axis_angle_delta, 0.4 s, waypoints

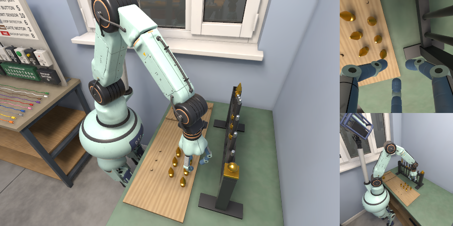R 422 -165 189, 8 -1 -100, 72 -69 7, 37, tips 0 -26 147, 23 13 146, -22 13 147. Base. Camera 488 -555 787, -27 70 -67, 95 32 -5

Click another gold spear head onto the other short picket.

position: -4.0 -1.4 -9.7; rotation: 0.09 0.79 -0.60 6.1; gripper: 3.7; index: 0.0 0.0 0.0; middle: 0.0 0.0 0.0
base: 0.0 0.0 0.0
